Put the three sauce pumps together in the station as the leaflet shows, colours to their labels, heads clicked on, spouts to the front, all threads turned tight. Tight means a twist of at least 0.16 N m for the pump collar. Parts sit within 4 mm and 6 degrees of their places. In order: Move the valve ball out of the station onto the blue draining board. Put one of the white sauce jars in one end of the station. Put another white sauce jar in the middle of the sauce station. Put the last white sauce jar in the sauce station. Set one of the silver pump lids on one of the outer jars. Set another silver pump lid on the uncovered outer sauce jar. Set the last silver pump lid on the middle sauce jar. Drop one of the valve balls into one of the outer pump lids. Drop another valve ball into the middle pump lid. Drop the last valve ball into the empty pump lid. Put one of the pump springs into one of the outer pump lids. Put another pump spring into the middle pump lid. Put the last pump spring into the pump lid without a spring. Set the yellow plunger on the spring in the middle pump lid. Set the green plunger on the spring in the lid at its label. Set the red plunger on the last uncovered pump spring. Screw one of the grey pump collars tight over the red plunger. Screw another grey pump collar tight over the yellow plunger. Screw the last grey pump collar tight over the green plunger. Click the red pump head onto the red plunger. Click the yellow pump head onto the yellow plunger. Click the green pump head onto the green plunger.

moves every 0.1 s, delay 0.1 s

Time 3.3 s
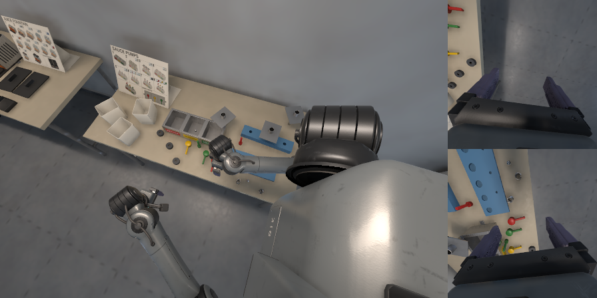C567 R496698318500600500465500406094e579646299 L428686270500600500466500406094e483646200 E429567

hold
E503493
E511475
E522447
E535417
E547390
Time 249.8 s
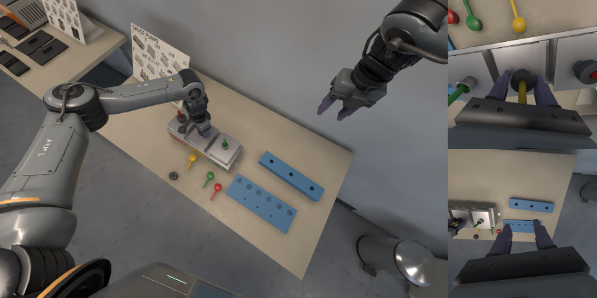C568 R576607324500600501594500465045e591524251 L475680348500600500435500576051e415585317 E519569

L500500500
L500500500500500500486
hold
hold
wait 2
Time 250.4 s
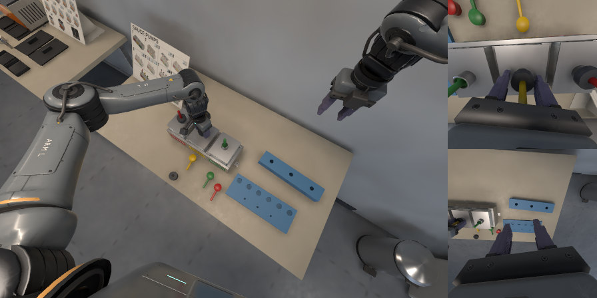C568 R576606324500600501594500465045e591524251 L475681348500600500434500575043e415586317 E519569

hold
L500500500500504500500
L500500500500522500500
L500500500500541500492
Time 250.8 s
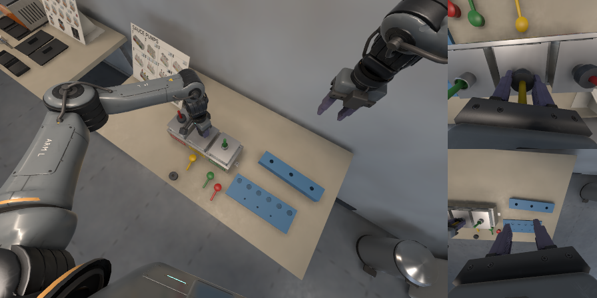C568 R576606324500600501594500465045e591524251 L475681348500600500445500584042e415585317 E519569

L500500500500549500500e503488503
L500500500500550500500
L500500500500551500500
L500500500501551500500
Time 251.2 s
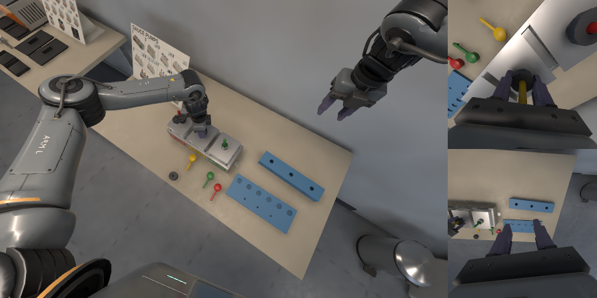C568 R576606324500600501594500465045e591524251 L475681348500600500518500598042e416581318 E519569

L500500500501550500500e503488502
L500500500500551500500
L500500500500551500500
L500499500501550500500
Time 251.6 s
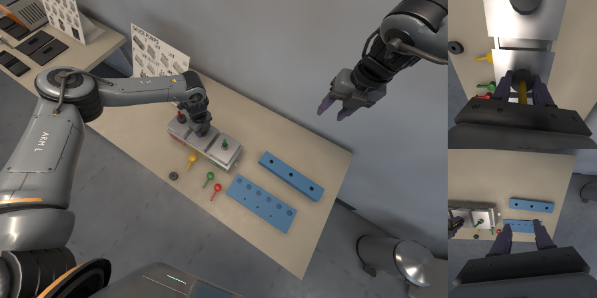C568 R576607324500600501594500465045e591524251 L475681348500600500582500558042e418576319 E519569

L500499500501550500500
L500500500500551500500e506487502
L500500500500551500500
L500499500500551500500
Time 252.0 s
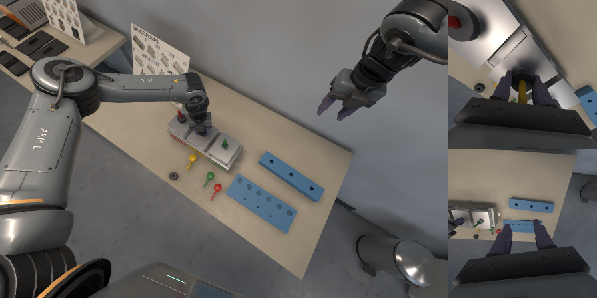C568 R576607324500600501594500465045e591524251 L475681348500600500599500484042e420571320 E519569

L500499500500550500500
L500499500500550500500
L500499500500550500500e503493501
Re501501500 L500500500500551500500e499500500
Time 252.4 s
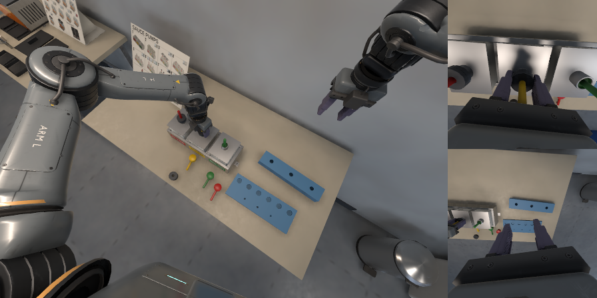C568 R576606324500600501594500465045e591524251 L475681348500600500560500420042e423567320 E519569

Re501500500 L500500500500551500500e499501500
L500499500500551500500e499500500
L500499500500551500500
L500499500500547500500e500499500
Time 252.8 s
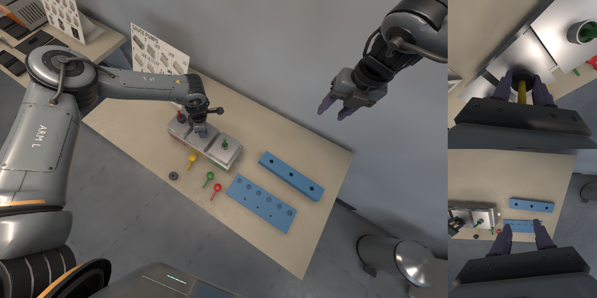C568 R576606324500600500594500465045e591524251 L475680348500600500489500401043e423566320 E519569

L501499500500533500490
L500500500500514500490
L500500500500504500490
L500500500500502500500
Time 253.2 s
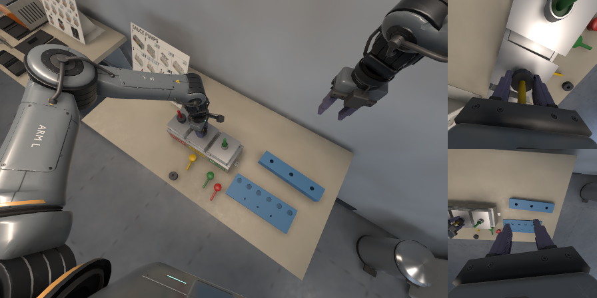C568 R576606324500600501594500465045e591524251 L475680348500600500463500407042e422567320 E519569

hold
hold
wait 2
L500500500500508500500
L500500500500513500500
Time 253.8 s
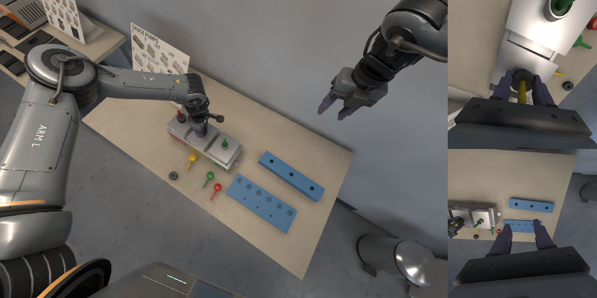C568 R576606324500600501594500465045e591524251 L475680348500600500458500409042e423566320 E519569

L500500500500510500500
hold
hold
L500500500500503500512
hold
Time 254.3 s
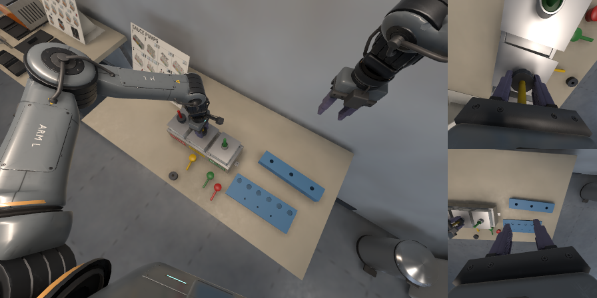C568 R576606324500600501594500465045e591524251 L475680348500600500453500412042e423566320 E519569

hold
hold
hold
hold
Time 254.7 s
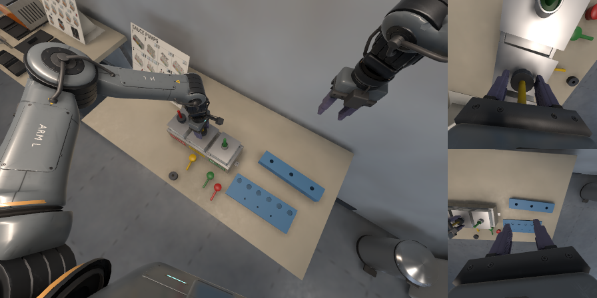C568 R576606324500600501594500465045e591524251 L475680348500600500451500413054e423566320 E519569

L500486500
L500473500
L499467501
L498466499
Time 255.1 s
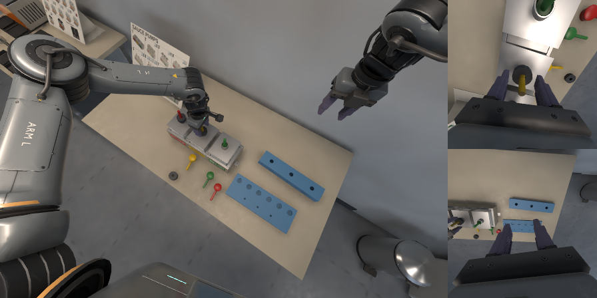C568 R576606324500600501594500465045e591524251 L475671348500600500451500413054e420560319 E519569

L495466494500496500500
L489470488500491500512
L478480476500485500500
L470491466499480500500
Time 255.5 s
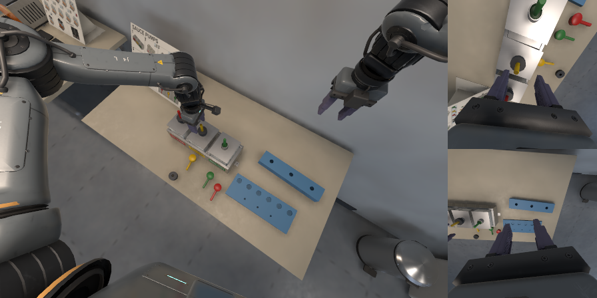C568 R576606324500600501594500465045e591524251 L470658342500600501463501407054e410553316 E519569

L466500462499478500500
L466506463500478500500
L469516466500477500500
L472527469499477500500e472522488
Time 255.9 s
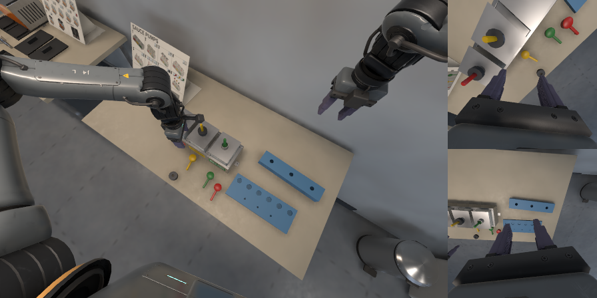C568 R576606324500600501594500465045e591524251 L455661326501600501496501400066e392557310 E519569

L476536473499478500500e478527490
L478540476500478500500
L479542477500477500500
L480543477500478500500e486529489
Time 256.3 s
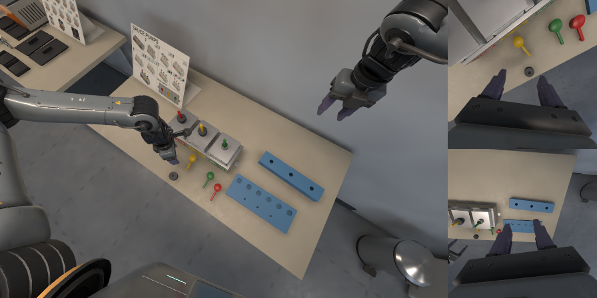C568 R576607324500600501594500465045e591524251 L445679315500600500531500405066e383569306 E519569

L481544479500478500500e487531488
L482544481500478500500e491526490
L486544484500479500500e497523494
L489543488500480500500e502522497
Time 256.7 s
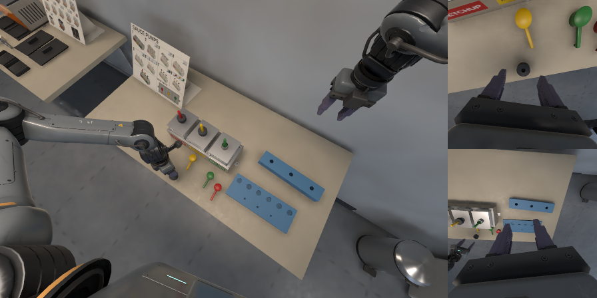C568 R576607324500600501594500465045e591524251 L437699307500600500561500420066e380581302 E519569

L494535493500484500500e504519499
L497524497501490500500e504513500
L499512499501495499500e503506500
Le501501500
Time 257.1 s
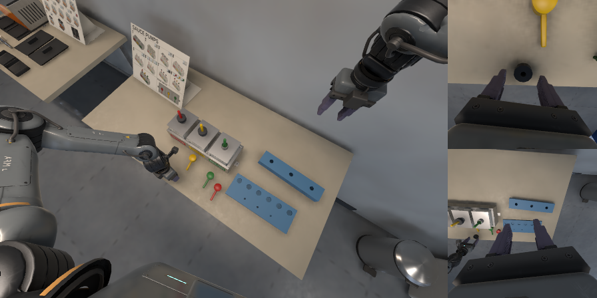C568 R576607324500600501594500465045e591524251 L435710305500600500574500432066e381587302 E519569

hold
hold
hold
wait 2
L501509499499500500493
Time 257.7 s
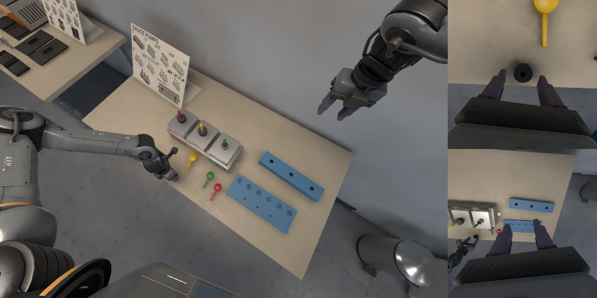C568 R576606324500600501594500465045e591524251 L435710305500600500574500432066e381587302 E519569

L501518498499500501490
L501519498
L500514500
L500508500
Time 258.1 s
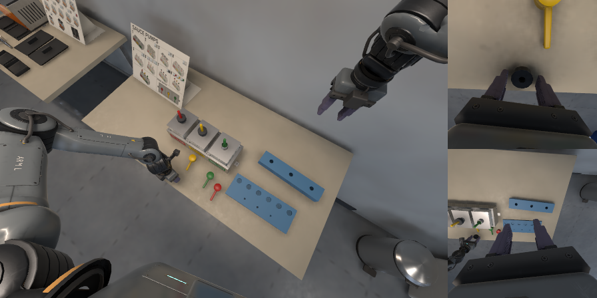C568 R576606324500600501594500465045e591524251 L435717304499600500574500432056e385591303 E519569

hold
L500500500
L500500500500500500480
hold
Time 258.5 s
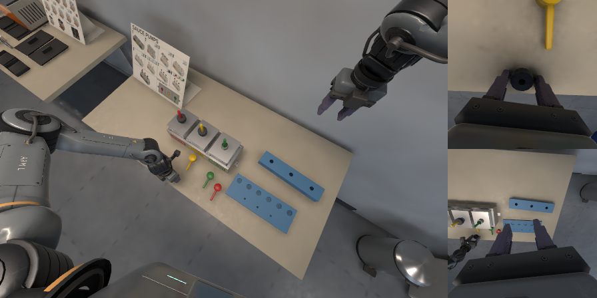C568 R576606324500600501594500465045e591524251 L435718304499600500574500432043e385592303 E519569

L500500500
hold
hold
L500500500500500500490
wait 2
L502488501500494500500
L506476503500487500500
